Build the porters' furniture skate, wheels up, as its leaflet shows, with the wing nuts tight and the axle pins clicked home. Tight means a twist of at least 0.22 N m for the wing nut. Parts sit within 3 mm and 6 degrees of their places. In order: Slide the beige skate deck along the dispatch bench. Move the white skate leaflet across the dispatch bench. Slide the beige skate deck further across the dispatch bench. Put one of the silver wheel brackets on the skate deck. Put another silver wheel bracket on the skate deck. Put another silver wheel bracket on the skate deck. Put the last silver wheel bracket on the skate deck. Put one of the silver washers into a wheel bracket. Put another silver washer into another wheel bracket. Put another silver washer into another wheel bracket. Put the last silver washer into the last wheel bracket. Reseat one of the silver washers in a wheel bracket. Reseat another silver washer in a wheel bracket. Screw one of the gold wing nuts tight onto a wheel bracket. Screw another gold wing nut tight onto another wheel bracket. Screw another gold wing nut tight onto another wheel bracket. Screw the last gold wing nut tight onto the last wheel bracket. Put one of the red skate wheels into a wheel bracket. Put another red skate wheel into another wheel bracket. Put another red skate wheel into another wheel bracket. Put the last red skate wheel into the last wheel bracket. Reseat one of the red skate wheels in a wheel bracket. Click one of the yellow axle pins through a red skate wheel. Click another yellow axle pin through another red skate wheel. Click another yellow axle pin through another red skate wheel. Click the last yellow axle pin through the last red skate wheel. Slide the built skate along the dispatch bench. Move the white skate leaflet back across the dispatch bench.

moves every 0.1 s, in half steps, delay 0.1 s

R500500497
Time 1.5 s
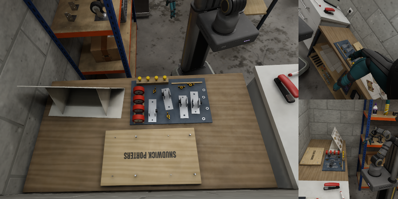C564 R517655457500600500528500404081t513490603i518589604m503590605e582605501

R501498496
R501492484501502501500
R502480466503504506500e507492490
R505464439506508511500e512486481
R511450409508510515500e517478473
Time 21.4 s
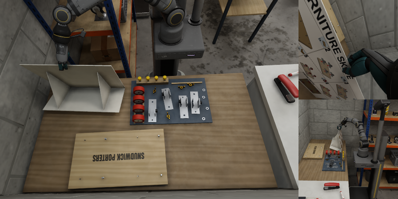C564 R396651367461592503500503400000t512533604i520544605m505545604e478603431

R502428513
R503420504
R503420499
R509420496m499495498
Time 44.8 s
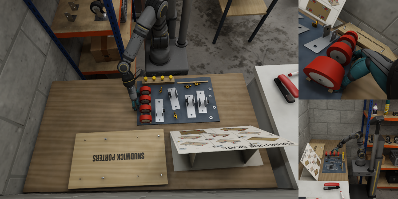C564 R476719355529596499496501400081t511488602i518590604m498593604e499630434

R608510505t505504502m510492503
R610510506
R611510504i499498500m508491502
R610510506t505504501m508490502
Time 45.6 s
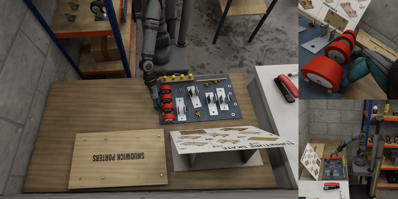C564 R504719355529596499496501400081t513487602i519589604m502593605e500629444

R519506503i497497500m507487502
R496500503i497496501
R486482502t503508503i497495501
R481458501t501507502i497493501m505488501
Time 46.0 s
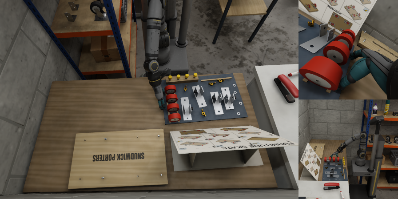C564 R507719355530596500496501400081t515488603i518589604m505591605e500629445

R484434501t499504501i498493502m504491501
R488420501t497497499i500501501m504496500
R493436501t497495498i501506499m498506499
Ri501506499m496509499
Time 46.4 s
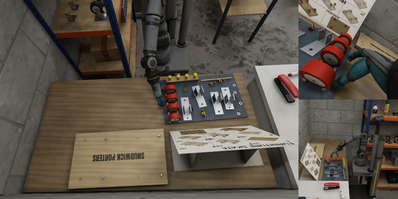C564 R505711356530595501498502400075t516494605i517583606m508580607e500629449

Rt498497499i500504499
Rm497504499
hold
hold
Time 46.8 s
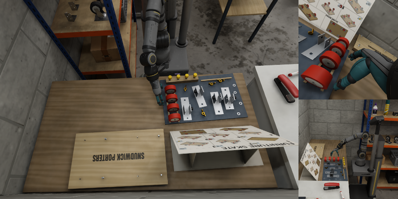C564 R505707356530595501498502400081t513489603i518589604m504589606e500630452

R478470482498500504500t500508502i500498501m500497500
R454446463495502506500t500514501i500492501m500492500
R419440435490502511500t500516501i500488501m500488500
R391454414486504513500t500512500i500488500m500488500
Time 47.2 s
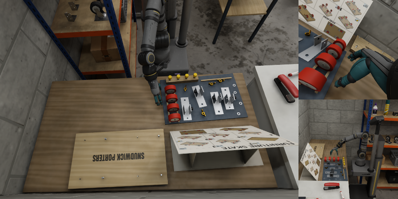C564 R499701352528596499497500400067t513502605i518580606m503582605e500629450

R372474399484506517500t500511500i500490500m500488500
R364488393484506518500t500513500i500489500m500488500
R361496391481506519500t500512500i500489500m500488500
R359500390481506519500t500504500i500489500m500488500
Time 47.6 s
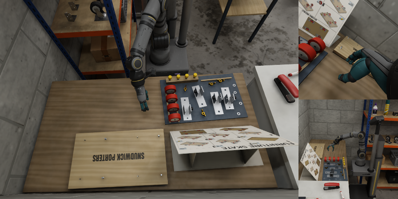C564 R482698339521598492495493400042t512514605i518568606m504568605e500629439

R357502389481506519500t500503500i500495500m500495500
R357502389481506519500t501500500i500498500
R357502389481506519500t501509498i500494498m500498499
R357502389481506519500t500501500i500497500m500498500
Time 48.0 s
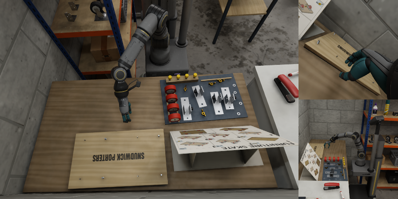C564 R458697320509598482494483402028t513519604i518560605m504561605e497637415

R357502389479508518500t500505499i500496499
R364508393480508517500t501513497i500491498m500495499e431598403
R393530415484506514500t500499500i500501500m500499500
R427552441i500504501
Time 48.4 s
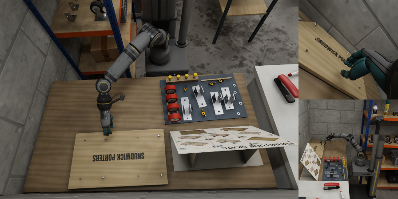C564 R437698304500596474493474404014t514528603i518553604m504557605e487650400

R462550469493502505500t499492502
R482534486
hold
hold
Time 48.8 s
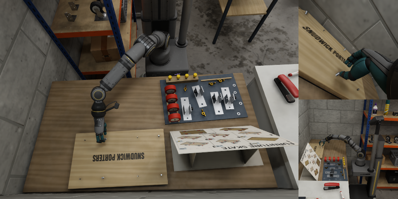C564 R433704300498596471492471405026t513520605i518558605m504558605e484655397

hold
hold
R499514502t500504500i500498500m500498500
R499530502t500506500i500496500m500495500
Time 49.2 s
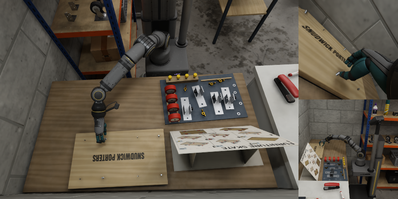C564 R432705300497596471492470405026t513520605i518558605m504558605e484655397

R499540502t500506500i500496500
R499540502t500505500i500496500m500495500
R500528500t500505500i500496500m500495500
Rt500505500i500495500m500495500
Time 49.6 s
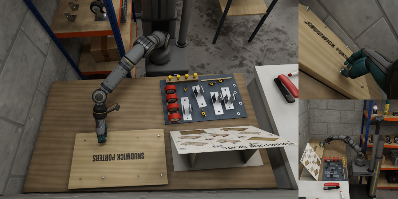C564 R432710300498596471492470405014t513527605i518554605m504552605e483656396

R500506500t500505500i500495500m500495500
Rt500505500i500495500m500495500
Ri500495500m500495500
Rt500500499i500495500m500495500
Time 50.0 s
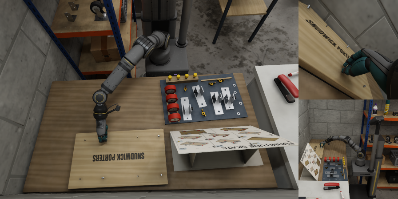C564 R432712300497596471492470405003t513532605i518548605m504546605e483656396

Ri500494500m500500499
Rt501517494i499491496m500495497
Rt504531485i498483490m501491494
Rt505535481i498480488m501489494
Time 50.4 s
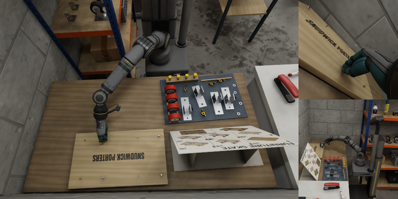C564 R432712300498596471492471405000t513535604i518540604m504544605e483656396

Rt505535478i498482489m501488493
Rt506536476i498484489m499486492
Ri498484489
Rm501493496
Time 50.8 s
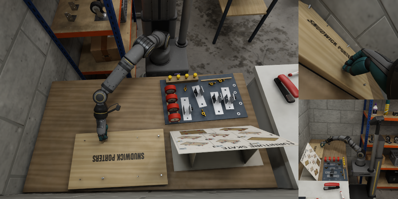C564 R432712301497596471492471405000t511538603i517537602m504539602e483656396

R502496496
R498498512
R492498532t508534477i498484490
R487498550
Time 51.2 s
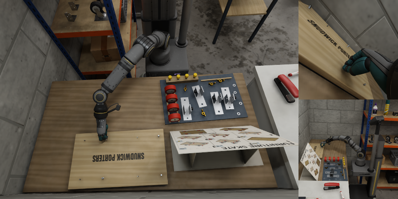C564 R432712301498596471492471405000t510539603i517537602m503539602e483656396

R485500562
R485498564
R485498567
R485498567
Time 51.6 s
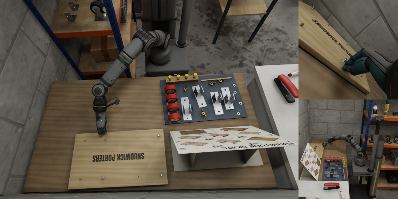C564 R430712311497595470492470405000t510539603i517537602m503540602e483649402

R485500567
R486500565
R486500565t507527484i499488493m501494498
R486500565t505520489i500493496m501497500
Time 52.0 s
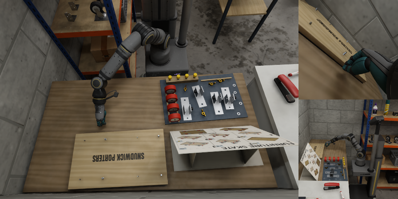C564 R428712320497595470492470405000t510539603i517537602m503540602e483646406

R485500562t503513494i501498499m501499501
R489500546t503505497i503502501m500502502
Rt502497500i504505502m500503501
hold
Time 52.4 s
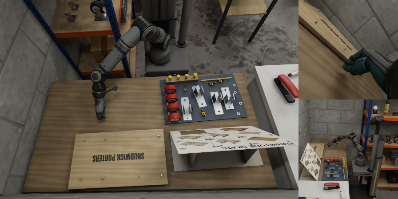C564 R426712329497595470492470405000t511540602i519541604m502542604e483642412

R498500504m500502501
hold
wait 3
Rt500498501i500502501m500501501
Rt500491502i501507501m500506501
